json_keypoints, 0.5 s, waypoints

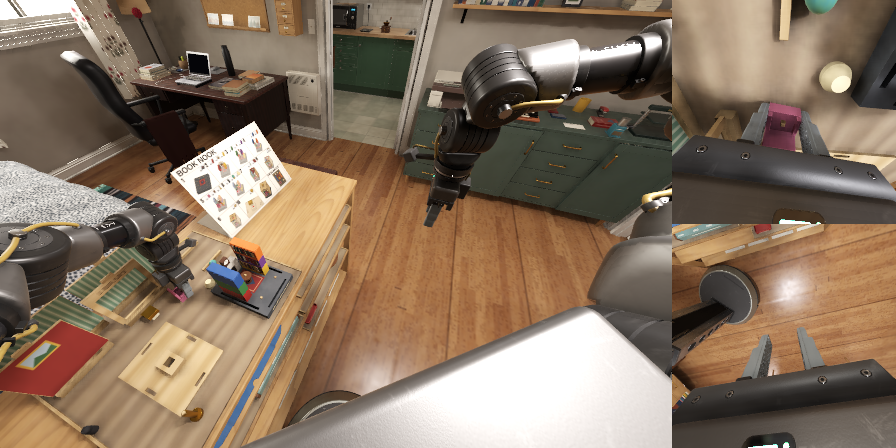R 421 -360 320, 0 0 -100, 76 -65 0, 37. L 596 329 32, -11 13 -99, -75 -66 0, 41. Base. Head -18 48. Camera 126 -25 718, 63 -21 -74, -31 -95 0
{"right": {"points": [420.3, -360.0, 440.5, 399.2, -341.4, 320.4, 442.2, -378.1, 320.5]}, "left": {"points": [609.9, 313.4, 150.1, 573.2, 308.5, 31.9, 619.1, 348.9, 31.8]}, "base": [0.0, 0.0, 0.000], "head": [-0.319, 0.839]}

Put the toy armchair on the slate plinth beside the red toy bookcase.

{"right": {"points": [419.9, -360.0, 440.6, 398.9, -341.5, 320.6, 441.9, -378.1, 320.7]}, "left": {"points": [553.6, 212.9, 304.8, 525.1, 228.7, 186.5, 575.7, 236.6, 186.5]}}
